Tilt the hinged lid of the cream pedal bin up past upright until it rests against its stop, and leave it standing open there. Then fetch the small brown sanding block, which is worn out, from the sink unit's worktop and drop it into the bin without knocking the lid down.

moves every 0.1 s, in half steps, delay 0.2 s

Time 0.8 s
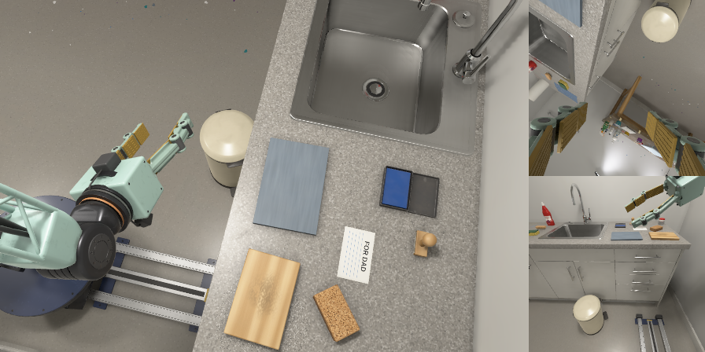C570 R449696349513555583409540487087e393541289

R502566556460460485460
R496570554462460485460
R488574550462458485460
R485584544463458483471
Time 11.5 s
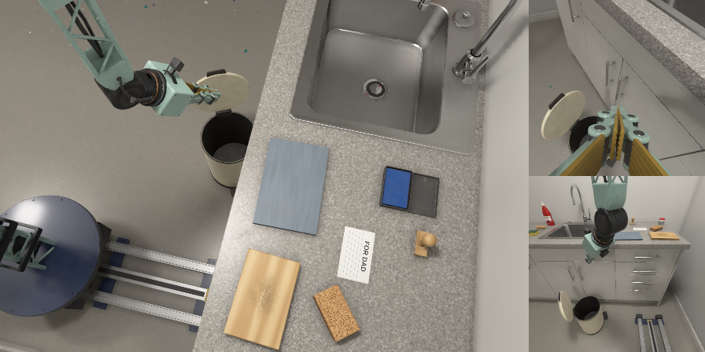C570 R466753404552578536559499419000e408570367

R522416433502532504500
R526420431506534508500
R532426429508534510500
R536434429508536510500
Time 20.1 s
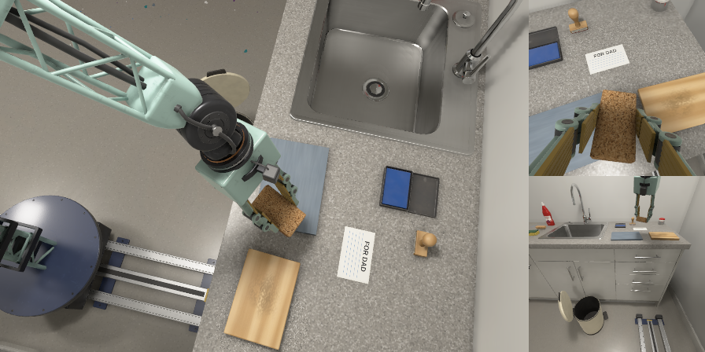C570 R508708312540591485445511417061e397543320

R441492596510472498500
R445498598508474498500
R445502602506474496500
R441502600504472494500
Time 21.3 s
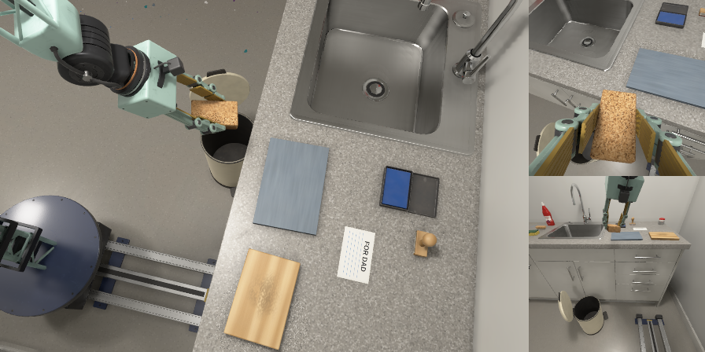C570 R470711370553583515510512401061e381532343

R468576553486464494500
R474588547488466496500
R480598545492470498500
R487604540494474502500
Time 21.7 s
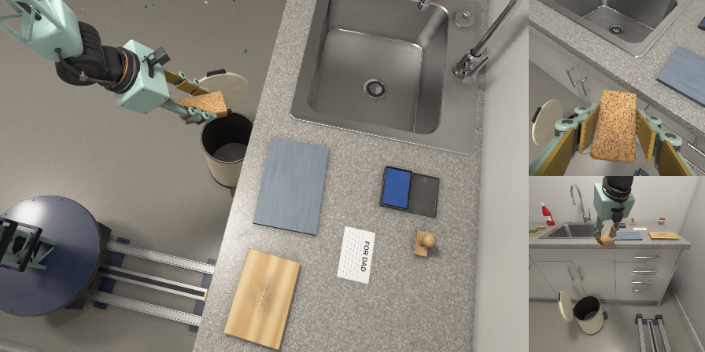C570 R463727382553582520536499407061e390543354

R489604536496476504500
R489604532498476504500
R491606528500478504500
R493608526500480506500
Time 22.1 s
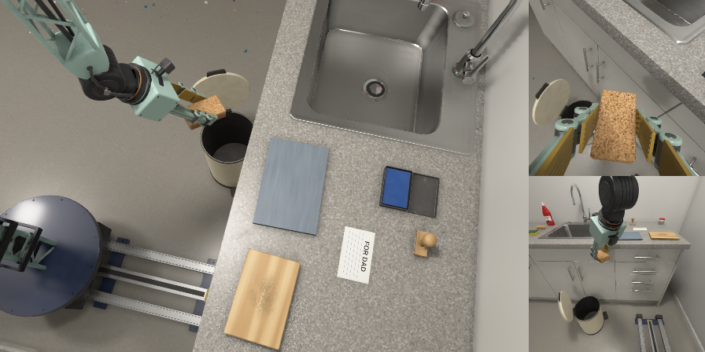C570 R460750390547584525553496415061e404562362

R499606528502482506500
R509602530504482504500
R515604533504480502500
R515606533504480502500
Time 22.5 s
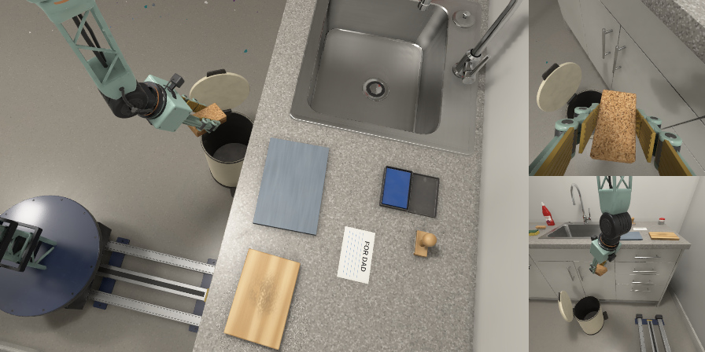C570 R460774397540586531565498424061e416583367

R513604532506482500500
R513602532506482498500
R515602535506482498500
R515604535508482498500
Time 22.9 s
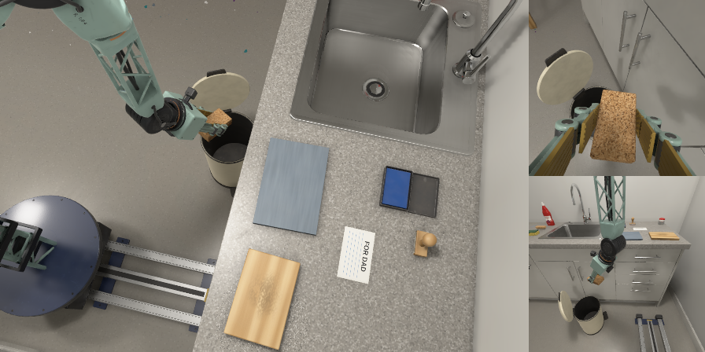C570 R463797405534586539575500434061e426607369

R513604532508482496500
R513604532508482494500
R515602535508482494500
R517602537506484494500
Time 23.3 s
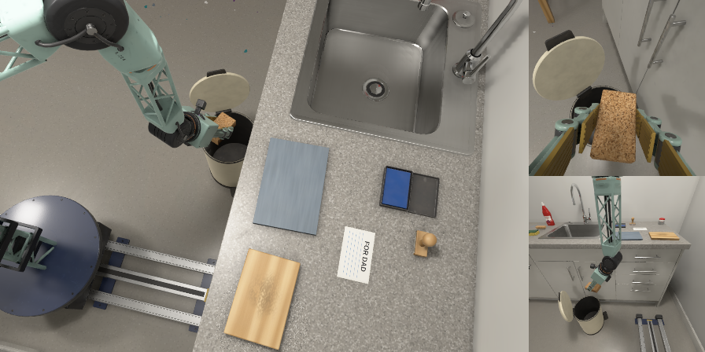C570 R465820413528583547584502446061e432632370

R515602537506486494500
R511602536504488494500
R507602536504490494500
R501602536502494494500
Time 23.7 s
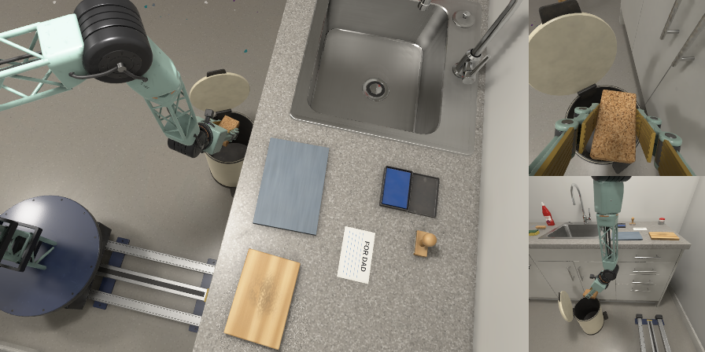C570 R467843422523581554591502458061e434657371

R497600536502496496500
R495594536
R493580530
R495562522498502496500
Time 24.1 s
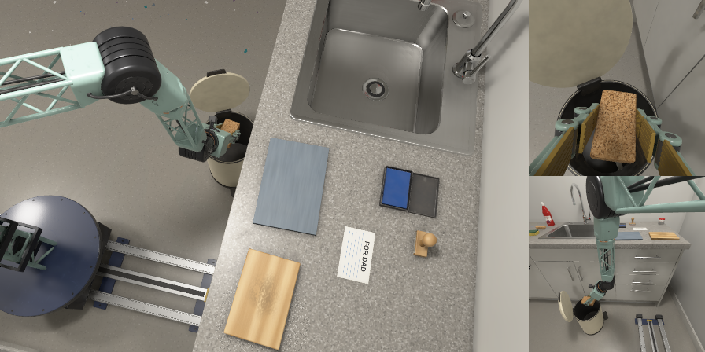C570 R466865430521580557593502463061e430681375

R500536512
R502514504
hold
hold
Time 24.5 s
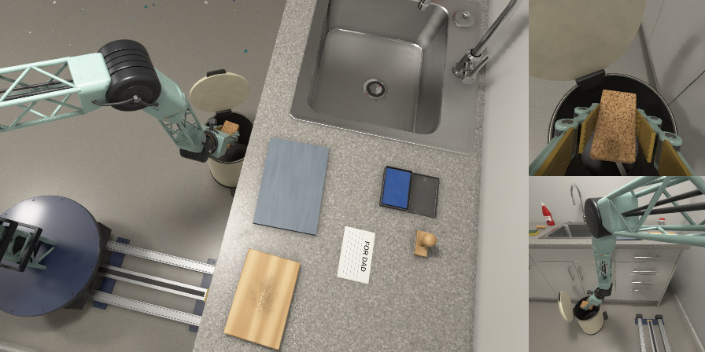C570 R465874434522580556593500463061e427691378

hold
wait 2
R502500500
hold
hold
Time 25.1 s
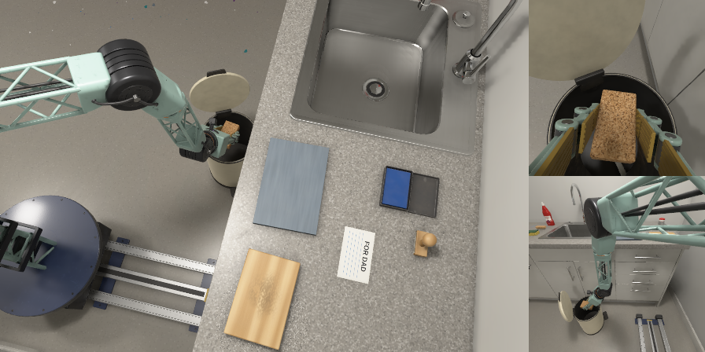C570 R465874434523580556593500463061e427690378

R502534504498500502500
R504570508496500502500
R506582508496500500500
R504572508496502500500
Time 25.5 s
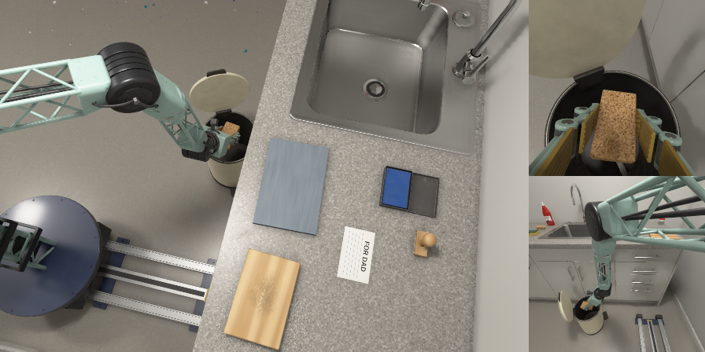C570 R466882435520581555593501463061e425698378

R504562508
R504548506496502498533
R502526502
hold
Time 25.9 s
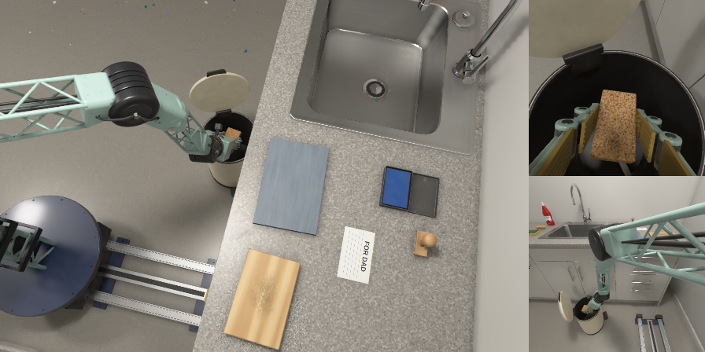C570 R467896436519583553593502463061e421712378

hold
hold
hold
hold
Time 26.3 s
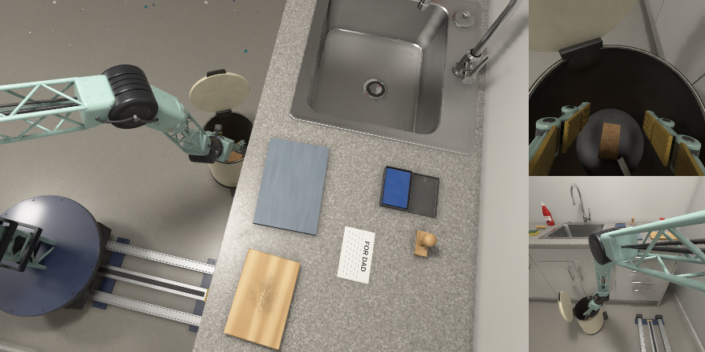C570 R467897436520583552593501463094e420713378

hold
R498458490
R495418476
R493400468502500500500
R487410462
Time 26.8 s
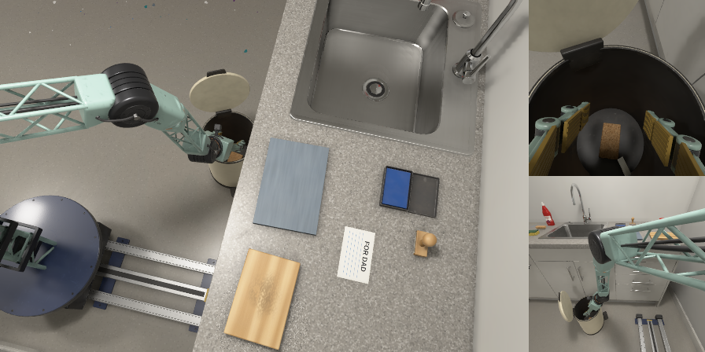C570 R466891435522582552593500462094e424703378

R488414454504498502500
R486418445
R482426437
R480428433504496502500
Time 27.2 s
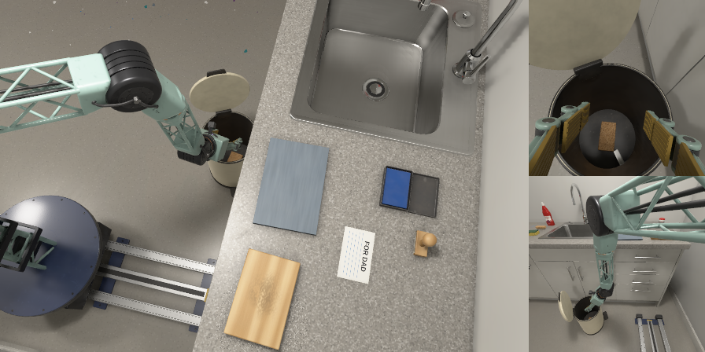C570 R464871425523582553592499462094e431682373

R478432429
R478436429504498502500
R478438431506498502500
R478444437
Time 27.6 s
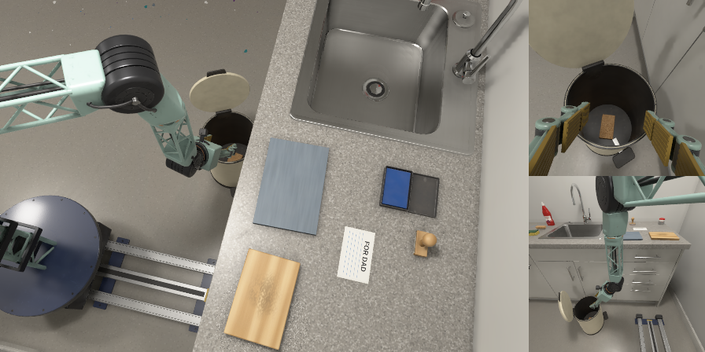C570 R459855410524581554593498462094e437667361

R482452449504498502500
R485464463504500502500
R491482480
hold
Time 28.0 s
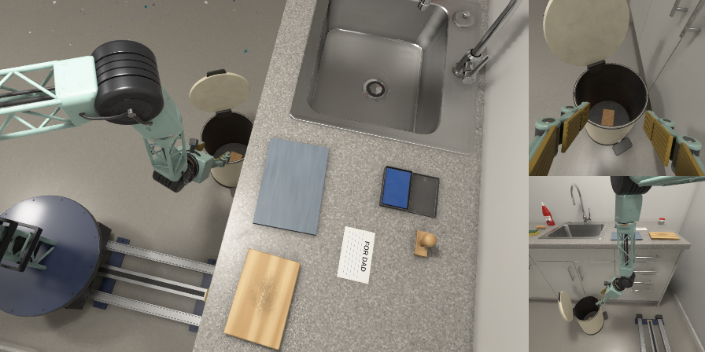C570 R455843398524579556593499462094e440658351

hold
hold
hold
hold
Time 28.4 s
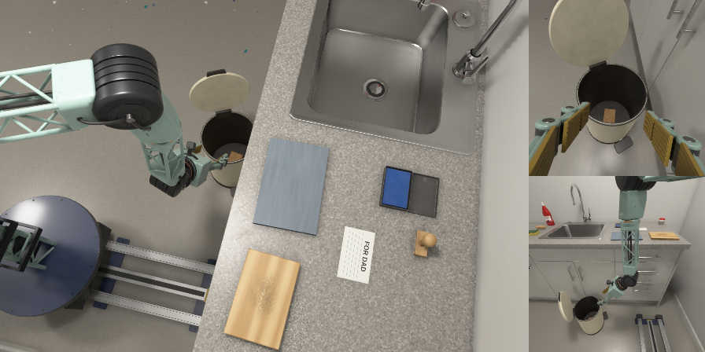C570 R454842396523579557593500462094e441657349

hold
hold
hold
hold
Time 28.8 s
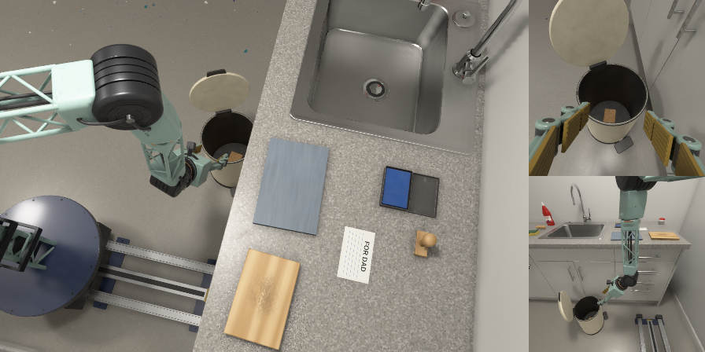C570 R454842396523579557593500462094e441657349

hold
hold
hold
hold
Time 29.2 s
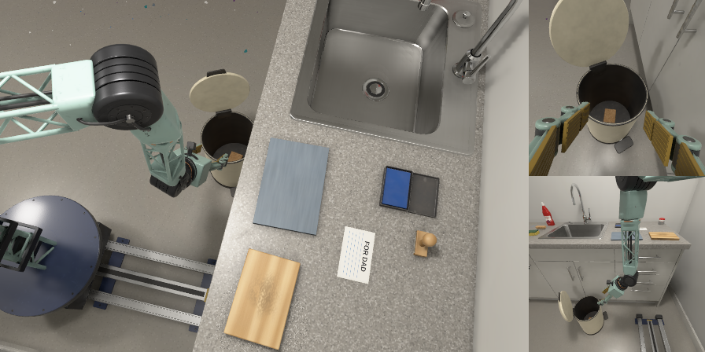C570 R454842396523579557593500462094e441657349

done
